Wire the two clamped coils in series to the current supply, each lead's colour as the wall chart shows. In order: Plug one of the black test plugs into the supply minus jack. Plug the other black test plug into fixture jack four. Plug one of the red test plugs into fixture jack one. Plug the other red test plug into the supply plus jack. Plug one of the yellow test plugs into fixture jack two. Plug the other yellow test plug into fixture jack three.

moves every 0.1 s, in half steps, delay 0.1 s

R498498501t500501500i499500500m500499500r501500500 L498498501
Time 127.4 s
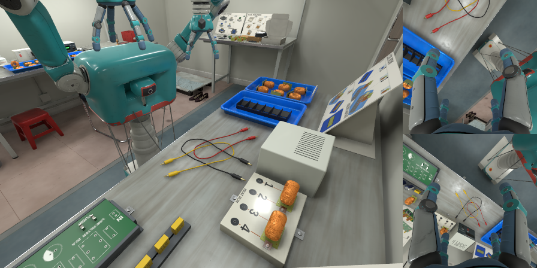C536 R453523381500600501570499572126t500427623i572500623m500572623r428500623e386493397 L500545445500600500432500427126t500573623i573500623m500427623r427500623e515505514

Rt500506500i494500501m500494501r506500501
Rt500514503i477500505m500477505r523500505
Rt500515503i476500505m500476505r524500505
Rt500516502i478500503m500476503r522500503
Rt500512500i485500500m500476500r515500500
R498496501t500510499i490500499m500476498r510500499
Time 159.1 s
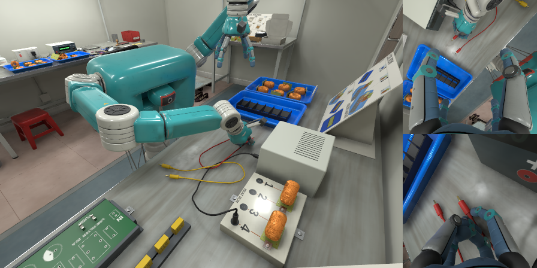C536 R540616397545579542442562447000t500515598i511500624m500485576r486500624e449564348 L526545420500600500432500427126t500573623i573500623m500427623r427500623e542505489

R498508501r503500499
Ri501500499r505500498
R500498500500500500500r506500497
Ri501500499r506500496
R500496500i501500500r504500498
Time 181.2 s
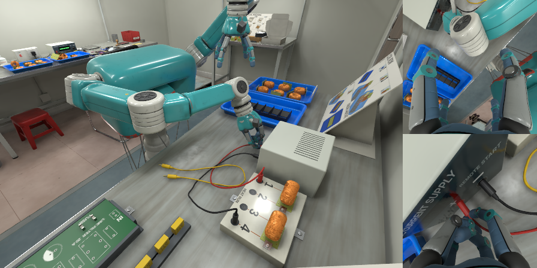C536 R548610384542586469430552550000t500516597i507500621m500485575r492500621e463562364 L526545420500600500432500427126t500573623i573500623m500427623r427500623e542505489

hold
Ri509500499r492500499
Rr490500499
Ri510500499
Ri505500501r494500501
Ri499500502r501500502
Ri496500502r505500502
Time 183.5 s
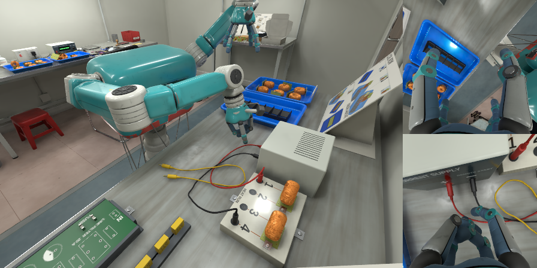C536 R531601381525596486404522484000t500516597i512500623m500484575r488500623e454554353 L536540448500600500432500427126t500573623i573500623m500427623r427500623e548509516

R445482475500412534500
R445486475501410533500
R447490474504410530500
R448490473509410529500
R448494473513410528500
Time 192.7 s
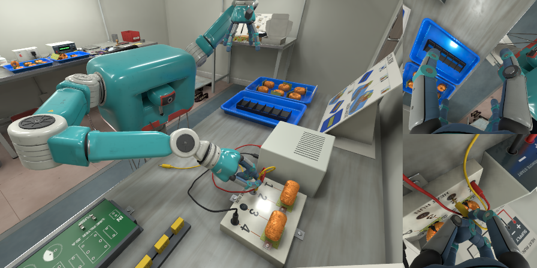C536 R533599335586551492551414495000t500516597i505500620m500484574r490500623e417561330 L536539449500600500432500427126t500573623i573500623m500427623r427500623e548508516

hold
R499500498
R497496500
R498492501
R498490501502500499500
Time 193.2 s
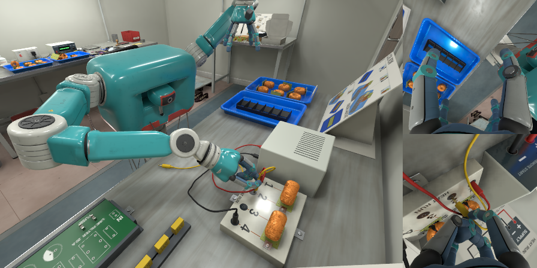C536 R533599335585552492551414494000t500516597i505500620m500485574r490500623e417560330 L536539448500600500432500427126t500573623i573500623m500427623r427500623e548508516

R496490501507500499500
R493492501512500498500
Re497490500
R498496501503500500500
R498496501
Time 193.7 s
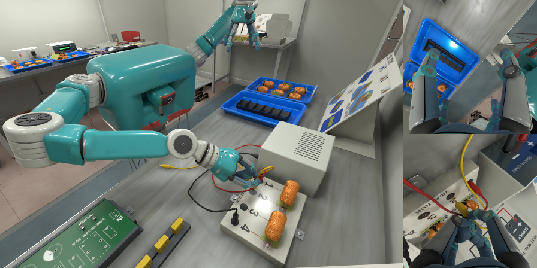C536 R533598335586551495550414489000t500516597i505500620m500485574r490500623e416558330 L536539448500600500432500427126t500573623i573500623m500427623r427500623e548509516

hold
hold
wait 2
R498498501
R498502501
R500506500
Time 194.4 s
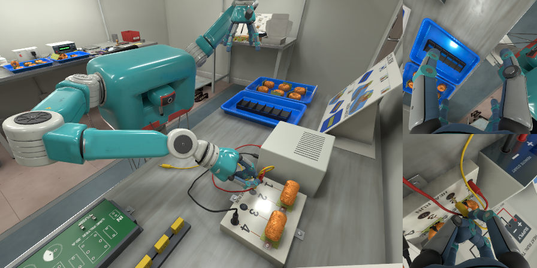C536 R532598335586551495551414489000t500516597i505500620m500485574r490500623e416558330 L536539448500600500432500427126t500573623i573500623m500427623r427500623e548509516

R500506500
R498504501
hold
R498498501
hold
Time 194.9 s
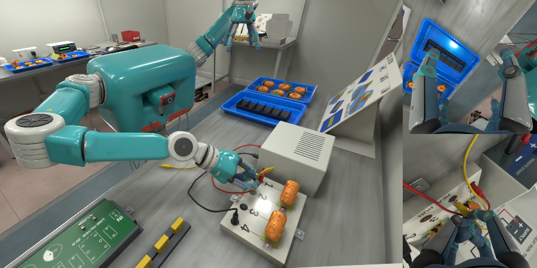C536 R533600335586551495551414489000t500516597i505500620m500485574r490500623e416559330 L536539448500600500432500427126t500573623i573500623m500427623r427500623e548509516

hold
hold
R496498501
R494498502
R494498502
R496500501
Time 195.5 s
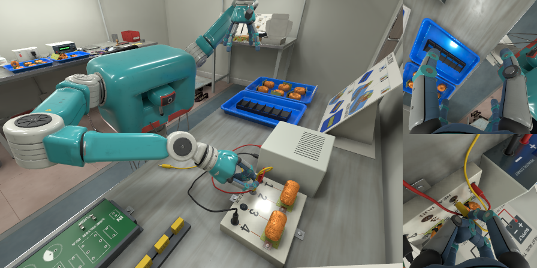C536 R532600335586551495551414489000t500516597i505500620m500485574r490500623e415560330 L536539448500600500432500427126t500573623i573500623m500427623r427500623e548509516

R496500501
hold
hold
hold
R498508501
R498518501
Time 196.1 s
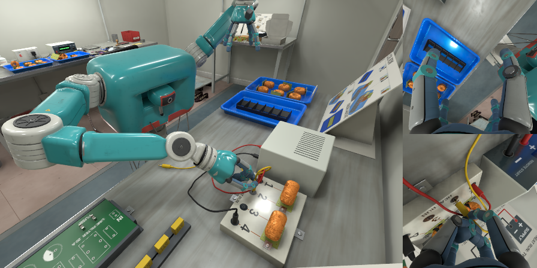C536 R531600335586551495550414489000t500516597i505500620m500485574r490500623e415560330 L536539449500600500432500427126t500573623i573500623m500427623r427500623e548509516

R498526501
R500526500
R499528498
R497528497
R499524498
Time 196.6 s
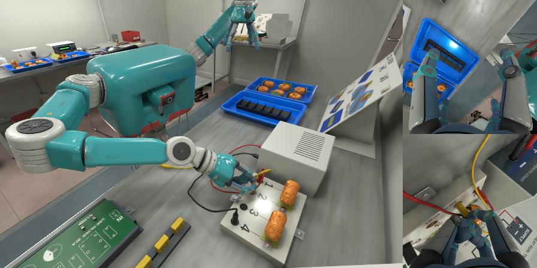C536 R531603336587550495549414490000t500516597i505500620m500484574r490500623e415563330 L536539449500600500432500427126t500573623i573500623m500427623r427500623e548509516

R499520498
R497510497
R499500498
R499498498
hold
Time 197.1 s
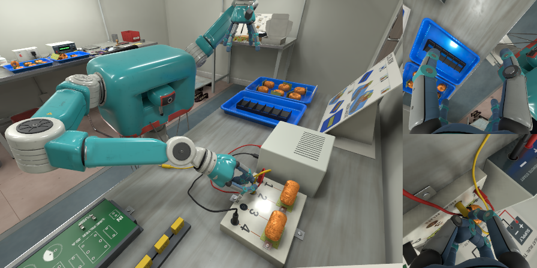C536 R531603335586551495550414489000t500516597i505500620m500485574r490500623e415562330 L536539449500600500432500427126t500573623i573500623m500427623r427500623e548509516

hold
Ri510500501r497500500
Ri510500500r495500500
R498498501r494500500
Ri506500501r494500501
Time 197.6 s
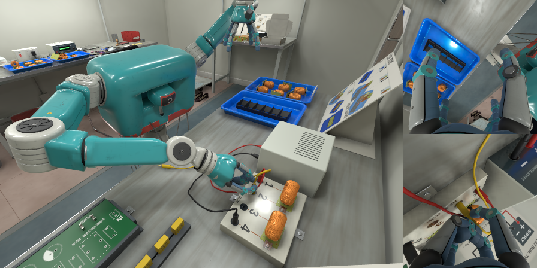C536 R531604335586551495551415489000t500516597i513500620m500484574r487500622e415562330 L536539448500600500432500427126t500573623i573500623m500427623r427500623e548509516

Ri500500501r497500501
Ri498500501r502500500
Ri497500502r504500500
Rr504500500
hold
Ri499500501
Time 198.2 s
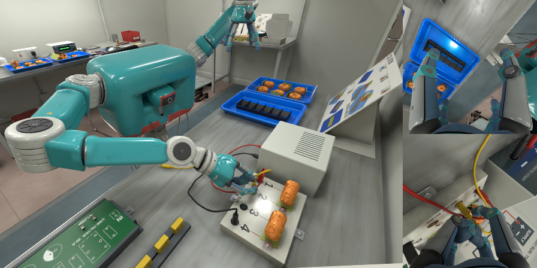C536 R531603335586551495551414489000t500516597i512500623m500484574r486500624e415562330 L536539448500600500432500427126t500573623i573500623m500427623r427500623e548509516

hold
hold
R476482502501500504500
R450468506500500513500
R425462516500502537500
R411466531500502562500
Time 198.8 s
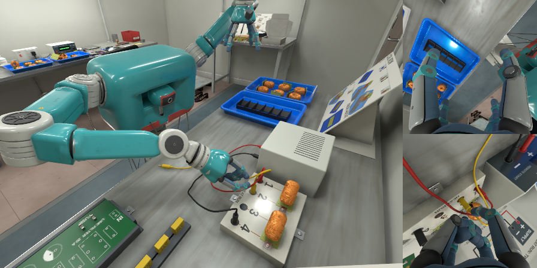C536 R522599336579562495561422488000t500516598i512500623m500484574r488500623e409553330 L536539448500600500432500427126t500573623i573500623m500427623r427500623e548509516

R409472540502502580500
R412482545504502588500
R421490549506502591500
R423498554509502592500
R424508562512506589500
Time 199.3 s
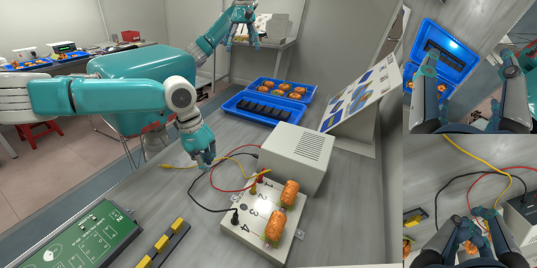C536 R498596349513599498598487485000t500516597i512500623m500484574r488500623e420536336 L536539448500600500432500427126t500573623i573500623m500427623r427500623e548509516

R426520567515508589500
R433540567515510586500
R441558557514508579500e583546530
R459560535509504555500
R478550514504502530500
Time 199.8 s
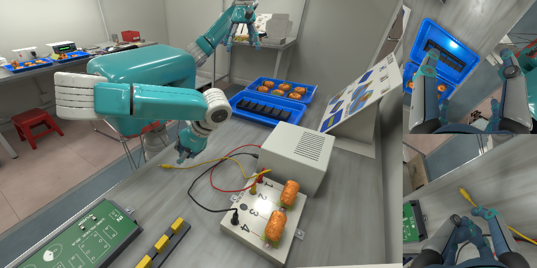C536 R480607364445582512581557482000t500516598i512500623m500484574r488500623e440544344 L536539448500600500432500427126t500573623i573500623m500427623r427500623e548508516

R490528503503502513500
hold
hold
hold
R491500502500496500500
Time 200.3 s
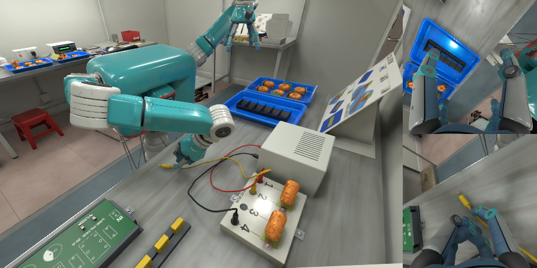C536 R479611364440579514577562482000t500516597i512500623m500484574r488500623e442547344 L536539448500600500432500427126t500573623i573500623m500427623r427500623e548508516

R481504505500492500500
R477510507499492498500
R478514505499494498500
R484516503
R491516502
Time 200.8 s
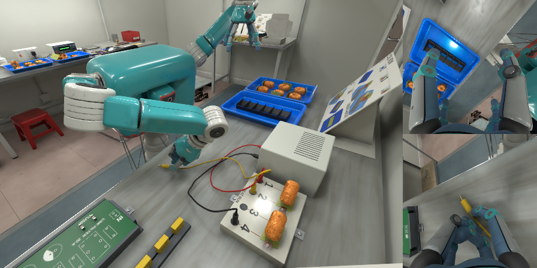C536 R474614365440579510578561487000t500516598i512500623m500484573r488500623e440548342 L536539448500600500432500427126t500573623i573500623m500427623r427500623e548508516

R497514503
R498512501
R498508501
Ri502500501
Rr502500501
Ri503500502
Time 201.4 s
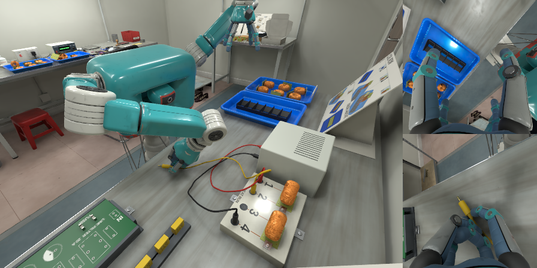C536 R473616365439579510578561486000t500516597i511500623m500484574r489500623e440549342 L536539449500600500432500427126t500573623i573500623m500427623r427500623e548508516

Ri493500498r509500498
Ri482500488r519500488
hold
Ri487500491r512500491
Ri487501492r512501493
Ri487501492r512501493
Ri488501493r512501493
Ri488501493r511501494
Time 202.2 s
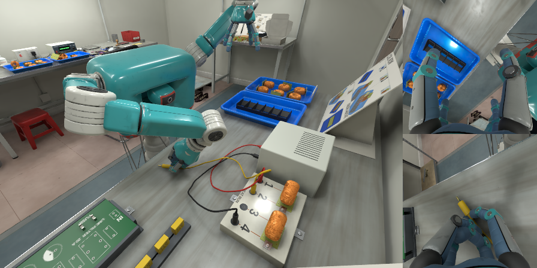C536 R473616366439579510578561487000t500516597i508500621m500484574r492500621e440549342 L536539449500600500432500427126t500573623i573500623m500427623r427500623e548508516

Ri488501493r511501494
Ri488501493r511501494
Ri489501494r510501495
Ri489501494r510502495
Ri489501494r509502495
R500504500i489501494r509502495
R500496500i489501494r508502495
R500486500500500497500
R504462499497500487500r509500494
R512440495495500473500r513500492e468452493
R524434479494500458500r514500491e451444489
R536438462493500448500r515500490e440452485
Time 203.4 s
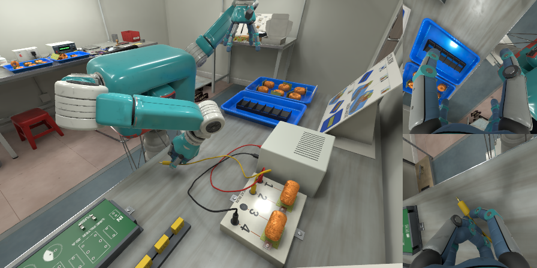C536 R476608364451587508586549485000t500516597i508500621m500485574r492500621e433541340 L536539449500600500432500427126t500573623i573500623m500427623r427500623e548508516

R541448450491500445500r516500489
R545454444489500444500r516500489
R548458442491500442500
R548462442491500442500
R548468442489500444500
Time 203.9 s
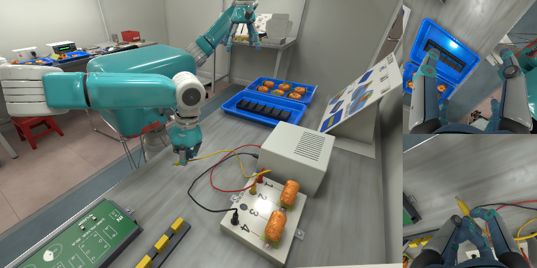C536 R489596349501600500599499483000t500516597i509500621m500485574r493500621e416536335 L536539449500600500432500427126t500573623i573500623m500427623r427500623e548509516

R550470442491500445500e450504487
R555476444492502444500
R557482444492502444500
R563490447491502445500
R565498450492504447500
